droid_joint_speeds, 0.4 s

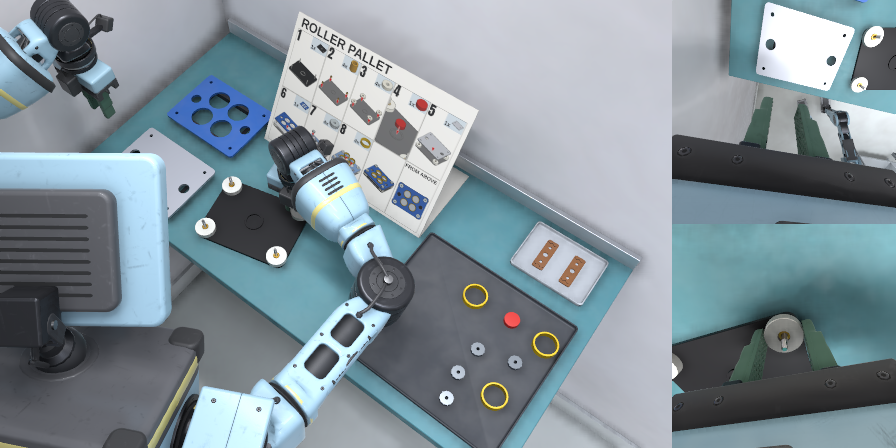R joints 113 33 -78 80 82 -97 63, 600 -211 26, 0 0 -100, -30 -96 0, 41. L joints 144 16 -92 53 105 -107 12, 622 159 252, 1 0 -100, -44 -90 -1, 27. Torso joints 354. Base. Camera -94 -442 1231, 48 11 -87, 19 -98 -2

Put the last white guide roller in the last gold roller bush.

[-0.01, 0.00, 0.00, 0.00, -0.01, 0.01, 0.00, 0.72, 0.00, 0.00, 0.00, 0.00, 0.00, 0.00, 0.00, 0.76, 0.000, 0.000, 0.000, 0.000]
